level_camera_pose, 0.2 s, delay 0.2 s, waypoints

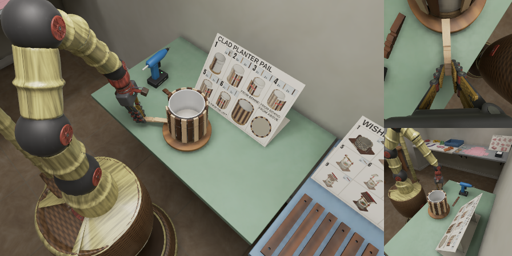R -219 955 692, 19 98 -4, -21 0 -98, 18. Base. Camera 1001, 0 83 55, 100 0 0
R445739423519598496479500402018 B500500500

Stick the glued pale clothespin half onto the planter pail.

R435736451506600494434499425013
